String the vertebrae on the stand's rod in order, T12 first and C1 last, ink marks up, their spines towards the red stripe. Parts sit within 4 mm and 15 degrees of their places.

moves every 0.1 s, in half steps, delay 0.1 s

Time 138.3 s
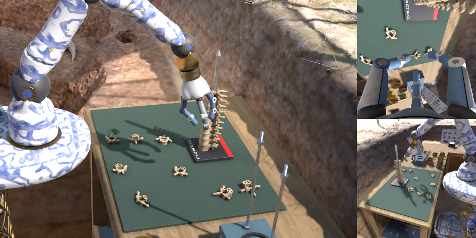C531 R536724623529595489588469464048t500476646i531518646m469518646e452617616

R557552444498550499500
R563552456498550499500e573560510
R573554467498550499500
R586556483501554498500
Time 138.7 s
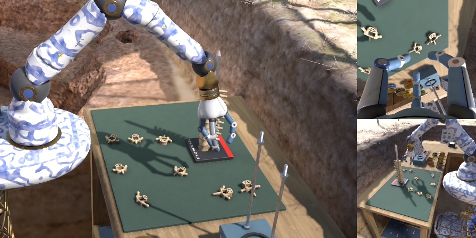C531 R547734613523595480571469437048t500476646i531518646m469518646e463626618

R593558498499554497500
R586554508498542499500
R571550509499528497500
R547546505499514497500
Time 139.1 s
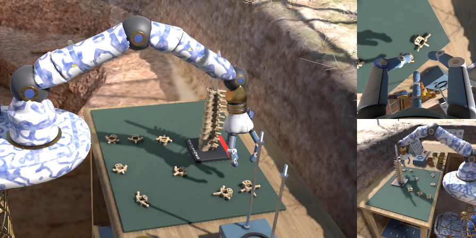C531 R567748612514595473544470415048t500476646i531518646m469518646e483655623

R527544503499506497500
R512536503
R505526503
hold
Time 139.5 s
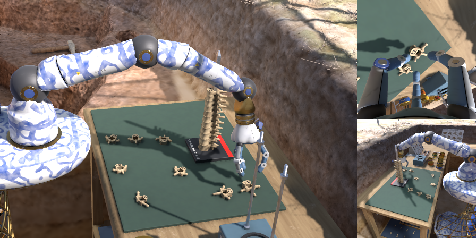C531 R570755613513595472541469414048t500476646i531518646m469518646e486664624

R502504501
hold
hold
hold
R498516499t500502500i498499500m502499500
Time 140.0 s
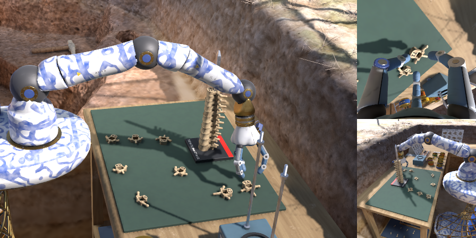C531 R571756613514595472541469414048t500476646i531518646m469518646e487665624

R498532499t500505500i496498500m504498500
R500538500
R501536503t500505500i496498500m504498500
R499530502t500505500i496498500m504498500
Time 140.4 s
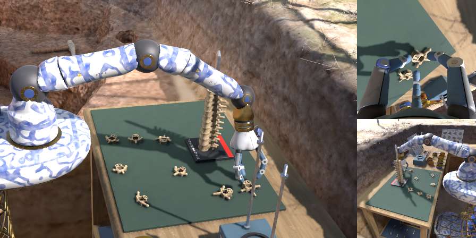C531 R571763613514595472541469414040t500480646i528516646m472516646e488669624

R500520500t500505500i496498500m504498500
R498510499t500505500i496498500m503498500
Rt500505500i496497500m503498500
Rt500504500m503498500
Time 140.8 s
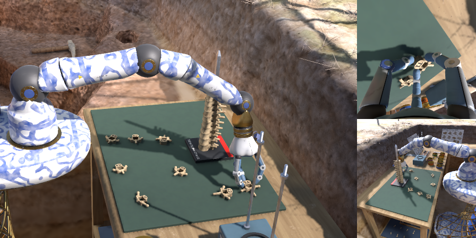C531 R570767613514595473541469414030t500487646i524514646m476514646e488671624

R501500498t500504500i496497500m503498500
Rt500504500i496498500m503498500
Rt500504500i496498500m504498500
Rt500502499i497498499m503498499
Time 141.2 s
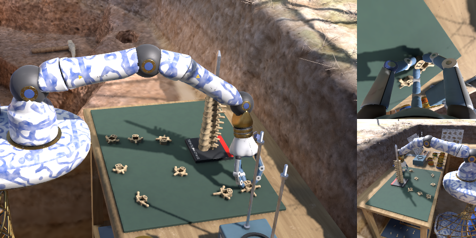C531 R570767613514595473541469414022t500491647i520512647m479512647e488671624

Rt500506496i492495496m509495496
Rt500510494i486492493m514492493
Rt500511494i485492493m515492493
Rm514492493
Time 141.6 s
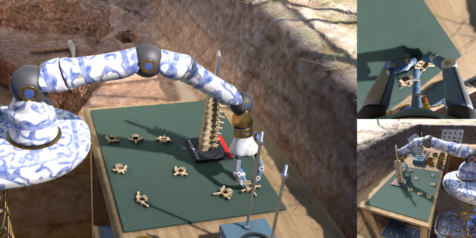C531 R570767613514595473541469414019t500492646i519511646m480512646e488671624

hold
Rt500509495
Ri486493493
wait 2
R500482500
R498460499500498500500
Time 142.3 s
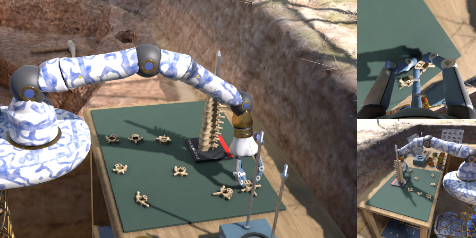C531 R570766613514595472541469414019t500492646i519511646m480511646e488670624

R488434499500492500500
R478412500500482500500
R467396502500458500500
R458390508499436502500
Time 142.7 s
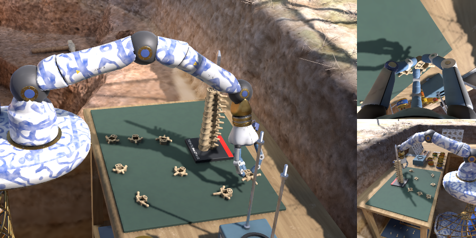C531 R568751613518595474550469419019t500492646i519511646m480511646e481651623

R458388520499424502500e431386456
R462388532501418503500e431404449
R467390538501416503500
R471390543501416503500
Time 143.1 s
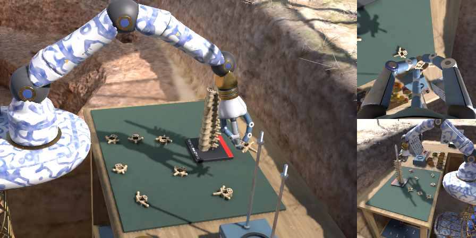C531 R559726618530595487586468460019t500492646i519511646m480511646e466629613

R473390547502418501500
R475392548502422501500
R474394553501442503500
R475394555501464503500
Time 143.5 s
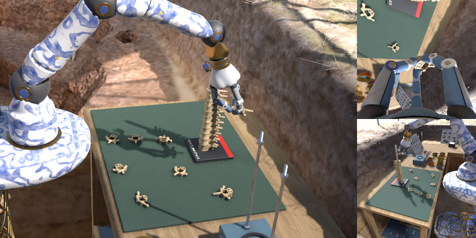C531 R554705628532595504594467509019t500492646i519511646m480511646e458621607

R475394558502482501500
R476396556
R478402555
R479412553
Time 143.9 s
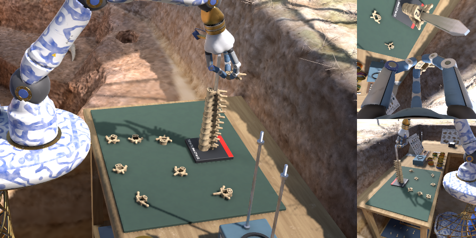C531 R549682640531595509591468525019t500492646i519511646m480511646e451617610

R480430547
R479448541
R478474540
R476494539
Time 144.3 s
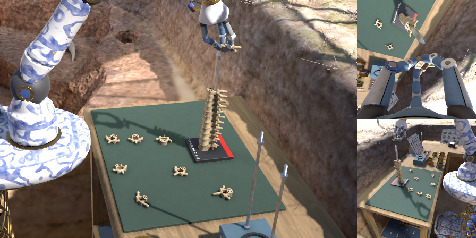C531 R544666650531595509591468525019t500492646i519511646m480511646e449616614

R479504532
R484506523
R492504512
Ri485494493m515493493
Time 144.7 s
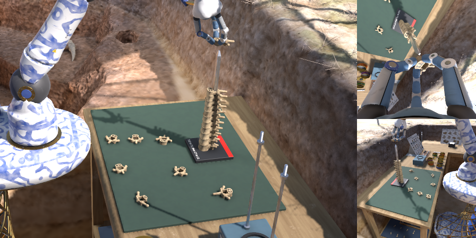C531 R539666658531595509591468525019t500492646i519511646m480511646e446614617

hold
hold
R497514501
R496528502503502499500
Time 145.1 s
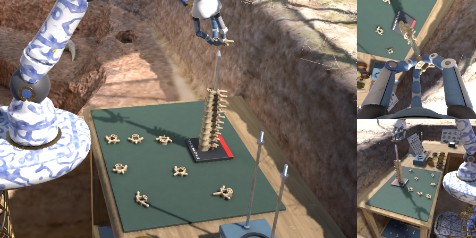C531 R539667658531595509591468525019t500493646i519511646m480511646e446614617

R497534501e499498490
R498538499500502500500
R500542500
R500546500
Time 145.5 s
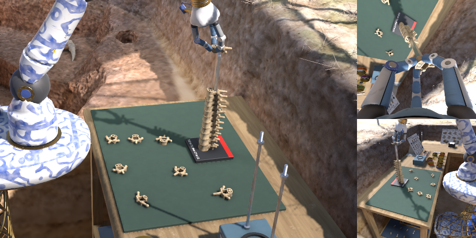C531 R538675658531595510592468524019t500493646i519511646m480511646e446614615

R500562500
R501578498
R500584500
R498580499
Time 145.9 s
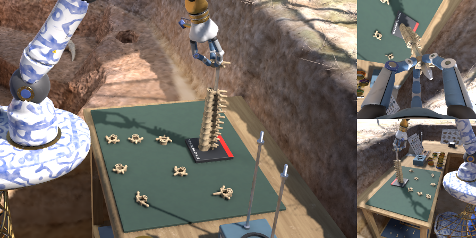C531 R538690658531595510592468524019t500493646i519511646m480511646e448615615

R498568499
R500554500
R499538502
R500526500
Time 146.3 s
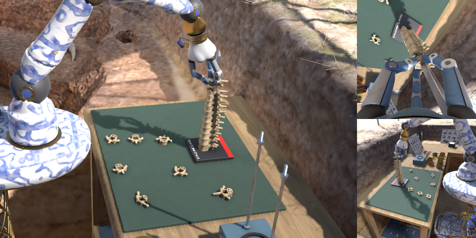C531 R538702658531595510592468523019t500493646i519511646m480511646e451617616

R500512500
R500502500
hold
hold
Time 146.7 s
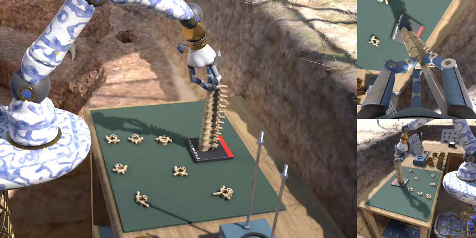C531 R538706658531595510592468523019t500493646i519511646m480512646e452617616

Rt500496499i504502499m496502499
Ri503502499m497502499
Rt500496499i503502499m497502499
Rt500496499i504502499m496502499
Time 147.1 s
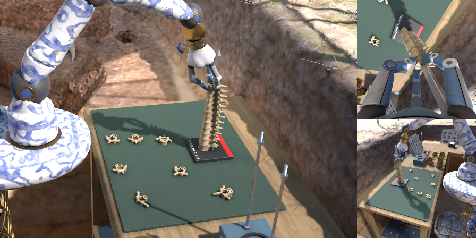C531 R538706658531595510592468523025t500489645i521512645m478513645e452617616

Rt500495499i506503501m494503501
Rt500494500i507504501m493504501
Rt500492502i507504502m493504502
Rt500491502i507504501m493504501
